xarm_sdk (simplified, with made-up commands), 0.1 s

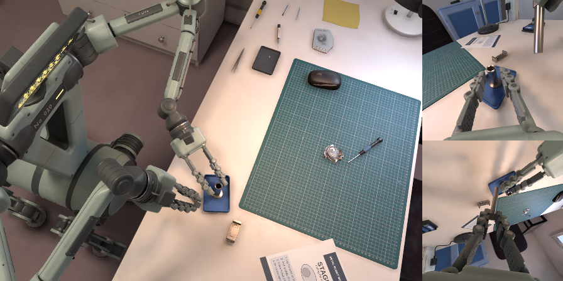R 561 -87 155, 52 31 -80, 14 89 44, 14. L 587 21 46, 80 -47 -38, -52 -86 -1, 33. Camera 666 -376 1010, -13 47 -87, 93 37 6
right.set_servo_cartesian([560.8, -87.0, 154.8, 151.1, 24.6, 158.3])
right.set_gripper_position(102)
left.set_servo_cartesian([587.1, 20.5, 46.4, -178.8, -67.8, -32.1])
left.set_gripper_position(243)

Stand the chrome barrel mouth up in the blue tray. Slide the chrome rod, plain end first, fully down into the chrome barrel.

right.set_servo_cartesian([561.2, -84.7, 155.8, 151.4, 25.6, 159.5])
right.set_gripper_position(0)
left.set_servo_cartesian([583.3, 22.1, 50.4, -178.9, -68.3, -32.1])
left.set_gripper_position(331)
